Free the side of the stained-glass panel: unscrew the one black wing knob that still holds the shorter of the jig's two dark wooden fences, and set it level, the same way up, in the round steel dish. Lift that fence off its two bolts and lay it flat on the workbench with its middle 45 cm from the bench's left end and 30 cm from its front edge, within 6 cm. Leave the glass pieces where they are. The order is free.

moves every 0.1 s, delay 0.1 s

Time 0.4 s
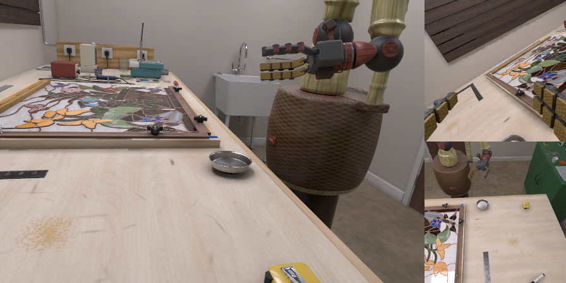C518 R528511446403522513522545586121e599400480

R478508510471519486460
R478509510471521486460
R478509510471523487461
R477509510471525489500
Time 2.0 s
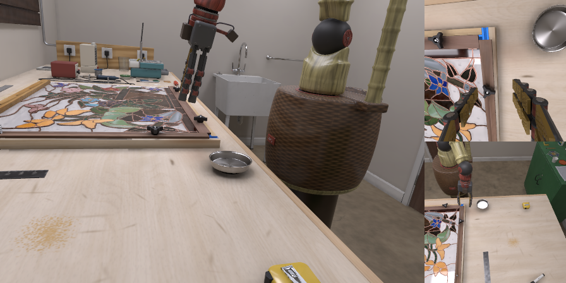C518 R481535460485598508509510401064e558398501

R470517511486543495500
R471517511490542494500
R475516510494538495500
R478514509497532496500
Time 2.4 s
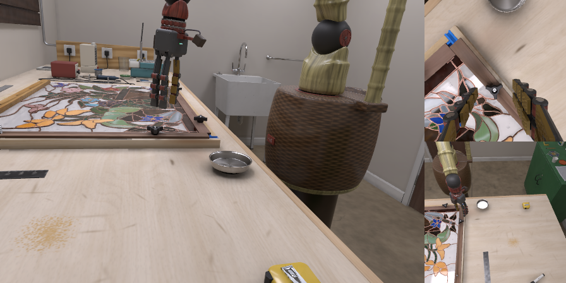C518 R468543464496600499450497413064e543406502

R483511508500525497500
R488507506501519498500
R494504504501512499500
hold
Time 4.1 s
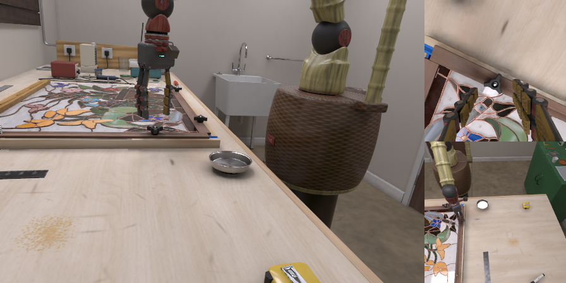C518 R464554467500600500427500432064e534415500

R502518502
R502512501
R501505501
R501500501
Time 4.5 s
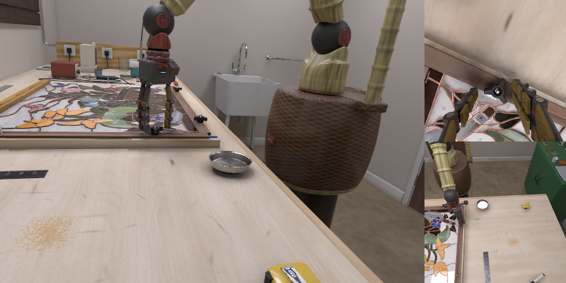C518 R464561468500600500426500433064e532418499

hold
hold
R501498501500500500466
hold
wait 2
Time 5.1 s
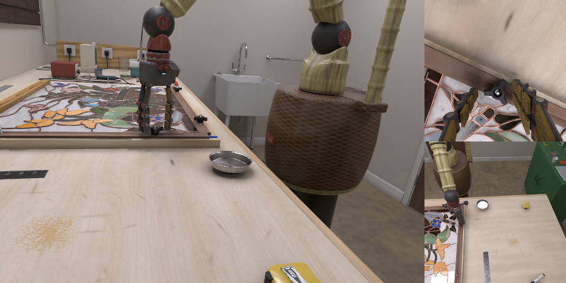C518 R464561467500600500426500433064e532418499

hold
hold
hold
hold
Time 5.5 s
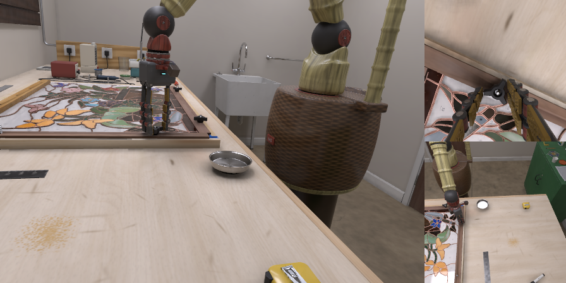C518 R464561467500600500426500433040e532418499

hold
hold
hold
hold
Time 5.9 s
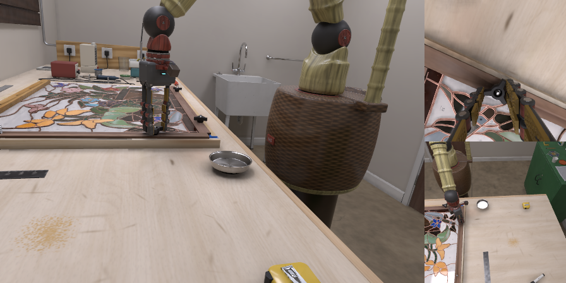C518 R464561467500600500426500433040e532418499

R501499502499499500500
R501499502499493500500
R500499502500485500500
R500499502500476500500
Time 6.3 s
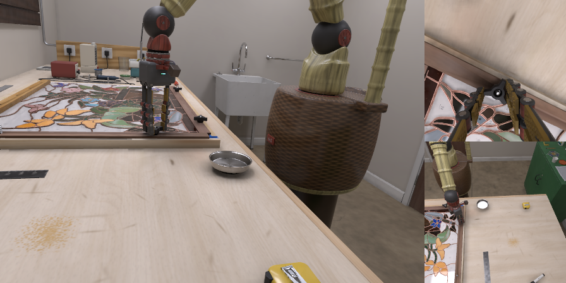C518 R464561467500600500430500429039e532418499

R500499502499468500500
R499499503500456500500
R499499503500446500500
R499499502500442500500
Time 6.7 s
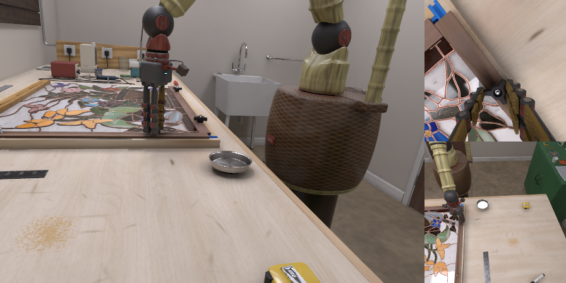C518 R463561468500600500476500403039e532418499

R499499502500442500500
R499499502500442500500
R499499502500441500500
R499499501500441500500
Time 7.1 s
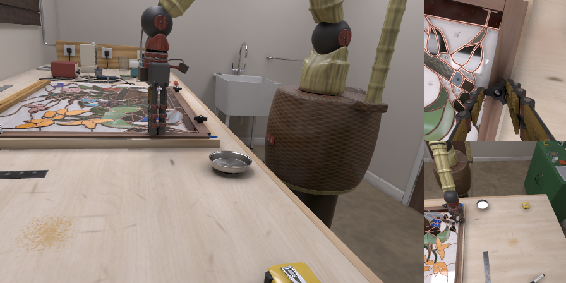C518 R462561467500600500566500425039e531418499

R499499501500442500500
R500499501500442500500
R501499501500441500500
R501499501500441500500
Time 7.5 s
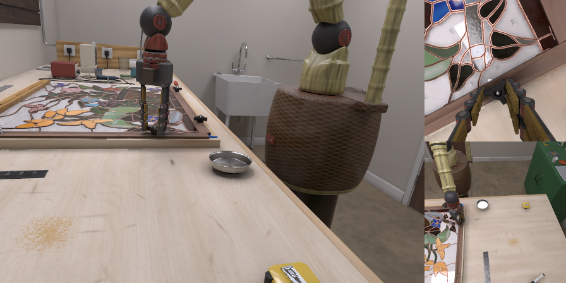C518 R462561466500600500600500500039e531419499

R501499501500442500500
R501499502500442500500
R502498502500441500500
R502498502500441500500
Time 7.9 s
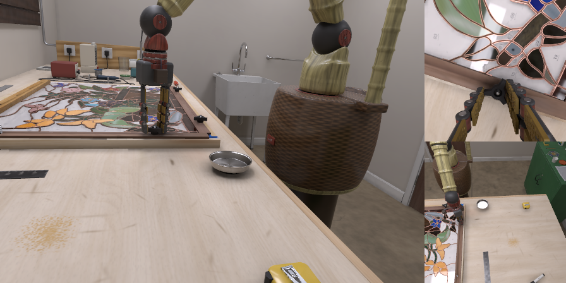C518 R462561465500600500566500575039e531419498

R503497502500441500500
R503497503500442500500
R503496503500446500500
R502496503500465500500
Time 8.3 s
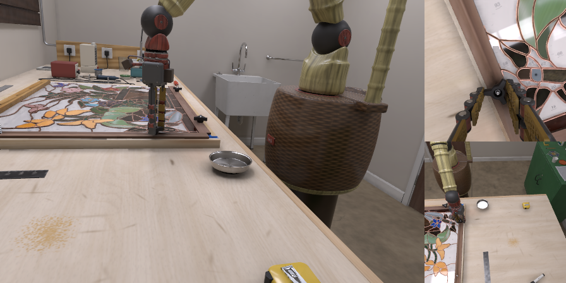C518 R463561465500600500489500599039e532418498

R501496503500486500500
hold
hold
R501498501500500500500
hold
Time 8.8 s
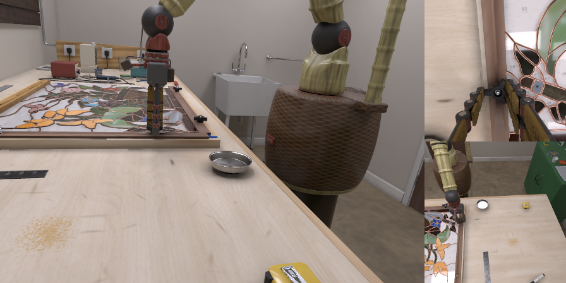C518 R464561465500600500477500597039e532418498

hold
hold
R501498501500500500523
hold
hold
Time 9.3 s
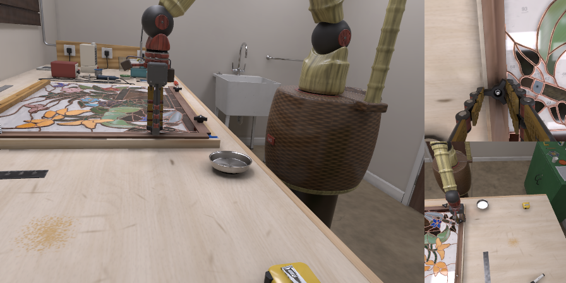C518 R464561465500600500476500597039e532418498

hold
hold
hold
hold
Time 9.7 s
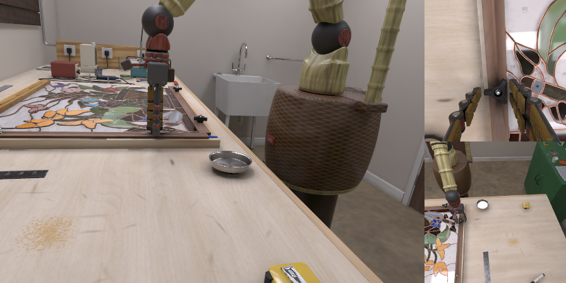C518 R464561465500600500476500597062e532418498

hold
R500498502500502500500
R500499503500520500500
R499499504500542500500
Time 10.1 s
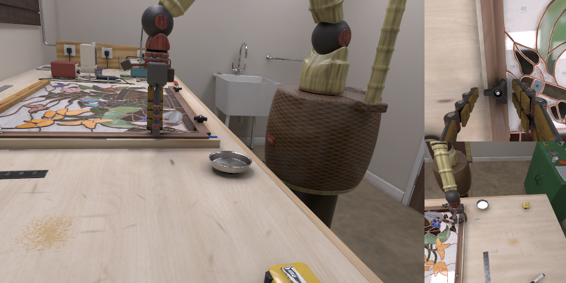C518 R464561466500600500487500599063e532418498

R499499504500554500500
R500498504500557500500
R501498503500557500500
R501498502500557500500
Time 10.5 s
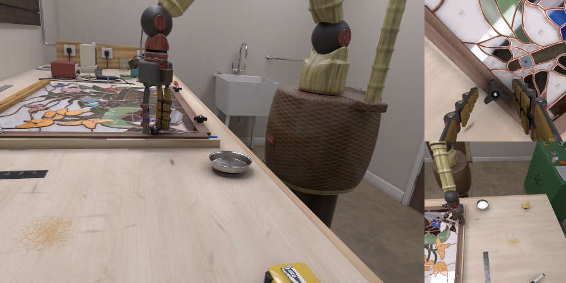C518 R463561467500600500563500577063e532418499

R501498501500557500500
R501498501500557500500
R501498501500557500500
R501498501500557500500
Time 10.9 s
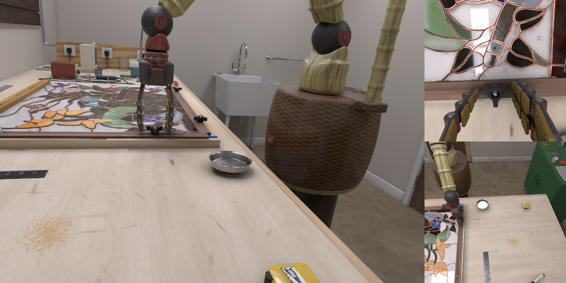C518 R463561467500600500600500505063e532418499

R501499501500557500500
R501499501500557500500
R501498501500557500500
R501498501500557500500
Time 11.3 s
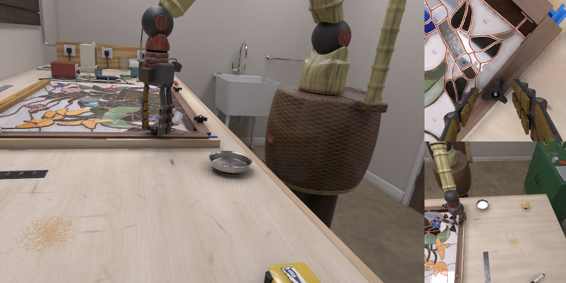C518 R463561467500600500571500429063e532418499

R501498502500557499500
R501498502500557499500
R501498502500557500500
R502498502500557500500
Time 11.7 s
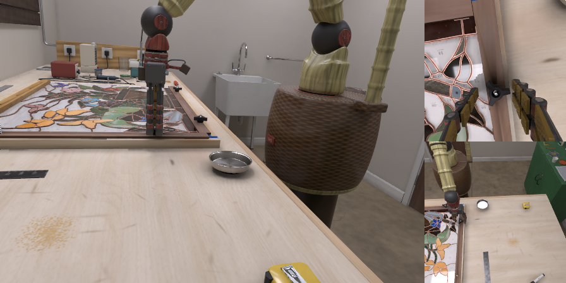C518 R463561467500600500505500400063e532418499

R503498503500557500500
R503498503500556500500
R503498502500539500500
hold
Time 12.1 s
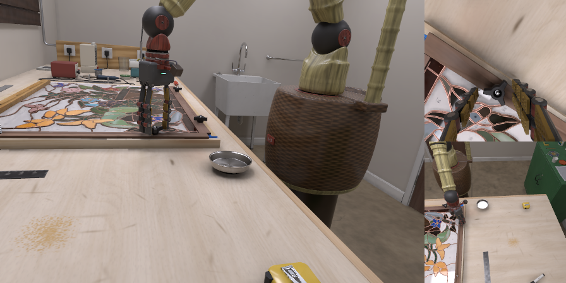C518 R464561467500600500429500430063e532418499

hold
hold
R501499502500500501468
hold
hold
